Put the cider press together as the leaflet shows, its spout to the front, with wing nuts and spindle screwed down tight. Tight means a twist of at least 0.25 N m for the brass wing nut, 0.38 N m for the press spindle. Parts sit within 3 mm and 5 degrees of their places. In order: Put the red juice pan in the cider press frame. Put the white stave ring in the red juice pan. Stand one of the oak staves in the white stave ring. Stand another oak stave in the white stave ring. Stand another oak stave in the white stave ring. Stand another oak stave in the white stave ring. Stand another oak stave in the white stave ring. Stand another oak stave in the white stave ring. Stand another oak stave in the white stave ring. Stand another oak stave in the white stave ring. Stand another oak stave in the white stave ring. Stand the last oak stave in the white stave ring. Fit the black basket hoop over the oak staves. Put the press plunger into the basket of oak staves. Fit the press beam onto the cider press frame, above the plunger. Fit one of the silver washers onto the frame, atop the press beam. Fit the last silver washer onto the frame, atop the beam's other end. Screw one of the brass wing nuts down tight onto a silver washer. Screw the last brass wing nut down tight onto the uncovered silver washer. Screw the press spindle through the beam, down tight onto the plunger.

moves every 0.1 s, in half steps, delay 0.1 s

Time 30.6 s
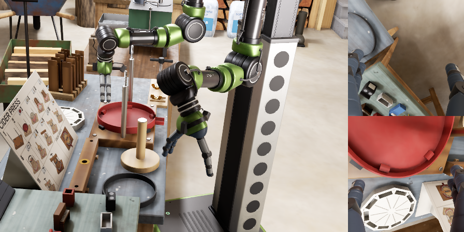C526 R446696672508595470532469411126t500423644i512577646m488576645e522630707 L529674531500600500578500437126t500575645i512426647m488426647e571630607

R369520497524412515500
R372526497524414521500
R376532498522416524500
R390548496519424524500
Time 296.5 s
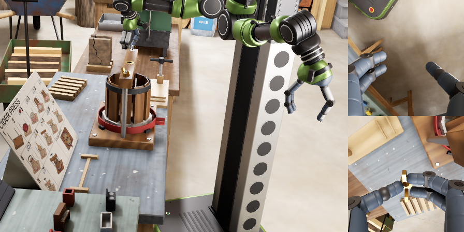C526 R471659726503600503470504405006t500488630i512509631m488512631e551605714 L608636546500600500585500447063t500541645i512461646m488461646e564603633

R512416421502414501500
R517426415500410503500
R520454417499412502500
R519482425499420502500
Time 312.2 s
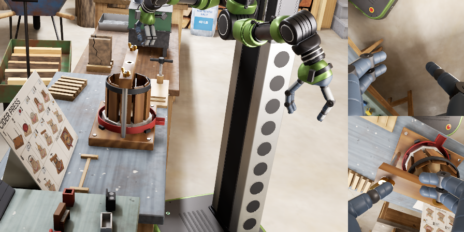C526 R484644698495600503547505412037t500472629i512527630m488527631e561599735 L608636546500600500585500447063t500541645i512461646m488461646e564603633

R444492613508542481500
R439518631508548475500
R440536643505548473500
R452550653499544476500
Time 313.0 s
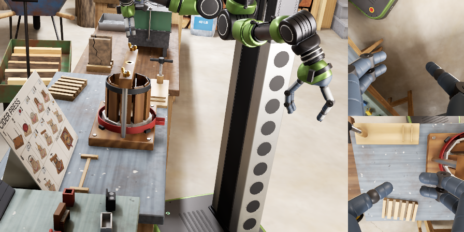C526 R471655744519598497505496400037t500472629i512527630m488527631e546605710 L608636546500600500585500447063t500541645i512461646m488461646e564603633

R556568663486508507500
R575570653489500509500
R592570643491496514500
R606572626497490516500
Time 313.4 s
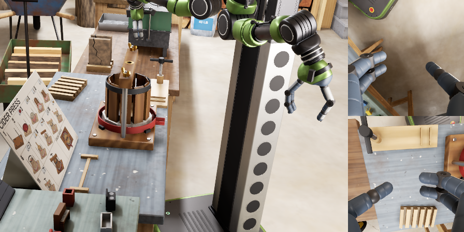C526 R482666769515598488503487401037t500472629i512527630m488527631e542606706 L608636546500600500585500447063t500541645i512461646m488461646e564603633

R617576607504486519500
R614578573516482521500
R603578540523484522500
R572572514523488517500
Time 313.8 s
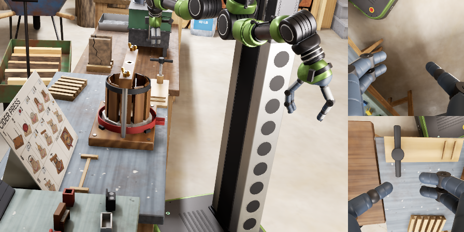C526 R499678784504600492513492401037t500472629i512527630m488527631e542605698 L608636546500600500585500447063t500541645i512461646m488461646e564603633

R543562502518492510500
R520542498
hold
hold
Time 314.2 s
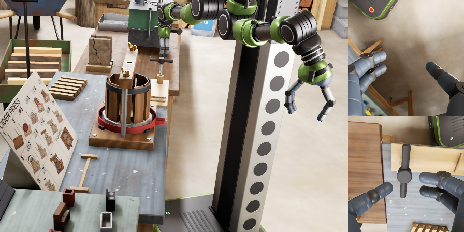C526 R505686784500600500516500401037t500472629i512527630m488527631e543604694 L608636546500600500585500447063t500541645i512461646m488461646e564603633

hold
hold
hold
R500506500
R500514500
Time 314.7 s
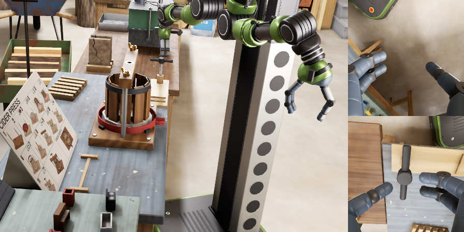C526 R505687784500600500516500401037t500472629i512527630m488527631e543604693 L608636546500600500585500447063t500541645i512461646m488461646e564603633

R499524502
R500530500
R500534500
R500534497
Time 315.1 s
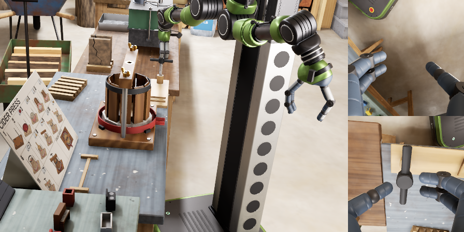C526 R504691784500600500516500401037t500472629i512527630m488527631e542604695 L608636546500600500585500447063t500541645i512461646m488461646e564603633

R500530500
R500522500
hold
hold
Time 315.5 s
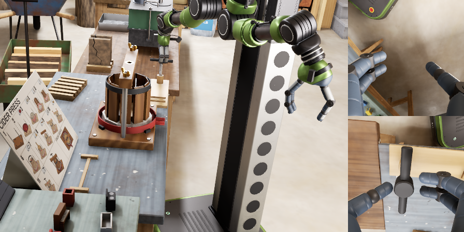C526 R504695784500600500516500401037t500472629i512527630m488527631e542604696 L608636546500600500585500447063t500541645i512461646m488461646e564603633

hold
hold
Rt500504500i500496500m500496500
Rt500505500i500495500m500495500
Rt500505500m500495500
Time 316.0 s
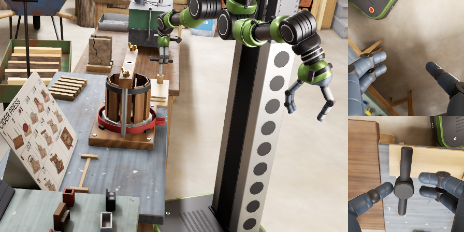C526 R504696784500600500516500401034t500474629i512525630m488526631e542604696 L608636546500600500585500447063t500541645i512461646m488461646e564603633

Rt500505500i500495500m500495500
Rt500505500i500495500m500495500
Rt500502500m500495500
Rt500499500i500495500m500495500
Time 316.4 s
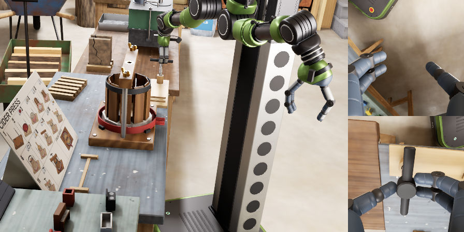C526 R504696784500600500516500401022t500479630i512519630m488519631e542604696 L608636546500600500585500447063t500541645i512461646m488461646e564603633

Ri500496501m500500499
Ri500495501m500501500
Ri500498500
Rt500505497i500498498m500496499
Rt500510495i500496496m500493497
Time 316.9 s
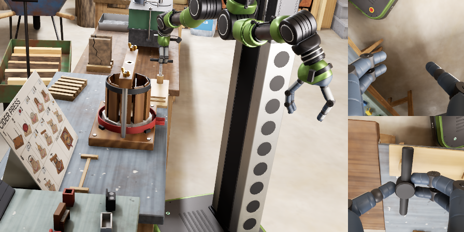C526 R504696784500600500516500401022t500477630i512515631m488519631e542604696 L608636546500600500585500447063t500541645i512461646m488461646e564603633

R500498500t500512493i500493495m500491496
R500486500t500509496i500493497m500493497
R500474500t500508497i500494497
R502460501502500501500t500509496i500493496
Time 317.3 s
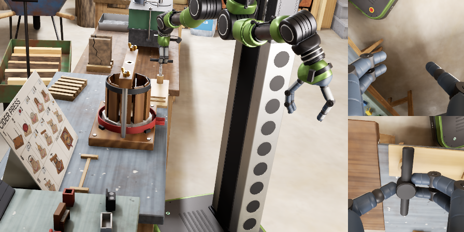C526 R504696784500600500516500401019t500480628i512515630m488517630e542604696 L608636546500600500585500447063t500541645i512461646m488461646e564603633

R502452501t500510495i500492496m500491496
R502446501t500511494i500491495m500490495
R499444502
R490440502497500500500
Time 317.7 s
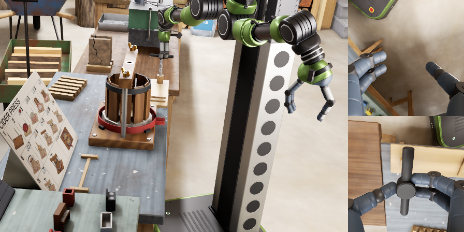C526 R504688784500600500516500401019t500480629i512515630m488518630e543604693 L608636546500600500585500447063t500541645i512461646m488461646e564603633

R476434506496498499500
R451426506491498498500
R424420504490496497500
R397416489491494495500
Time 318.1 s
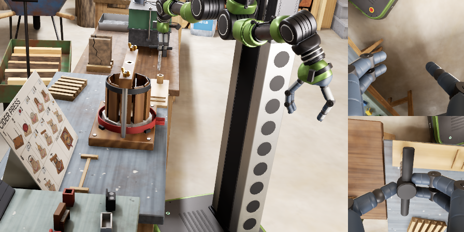C526 R499677785501600497517497401018t500481628i512516630m488518631e543604696 L608636546500600500585500447063t500541645i512461646m488461646e564603633

R378416468494490495500
R374414441497486497500t500509496i500490495
R377414420500484500500
R389414396500480500500
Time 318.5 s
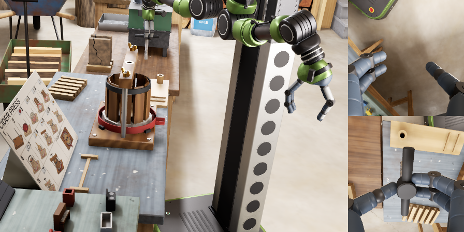C526 R483665781504600495522494403018t500481628i512515630m488518631e543605703 L608636546500600500585500447063t500541645i512461646m488461646e564603633

R401416382500478500500
R417418369499472502500
R432420364499470502500
R449424355497466500500
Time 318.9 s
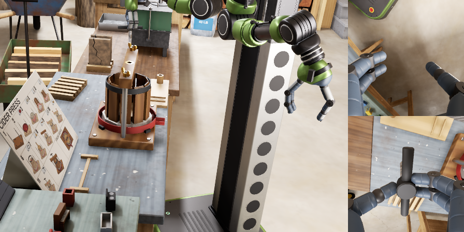C526 R465652763505600496533495406018t500481628i512515631m488517631e544605707 L608636546500600500585500447063t500541645i512461646m488461646e564603633

R463426351497462500500
R478432346497458500500
R491434346496454502500
R507438346496450502500
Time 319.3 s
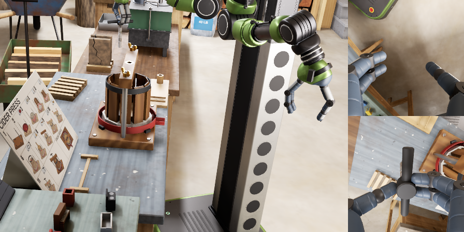C526 R458638736505600497555495416018t500481628i512515631m488517631e547605711 L608636546500600500585500447063t500541645i512461646m488461646e564603633

R520442346496446502500
R531448351496444502500
R539452355496442502500
R546454356494442500500
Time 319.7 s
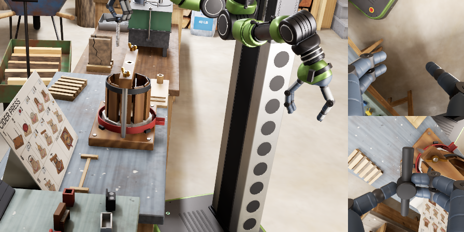C526 R460629711505600498577495436018t500481628i512515631m488517631e550605716 L608636546500600500585500447063t500541645i512461646m488461646e564603633

R549456355496440499500
R553462354497440497500t500509497i500490494m500489494
R553474356497440497500
R549496371497446497500
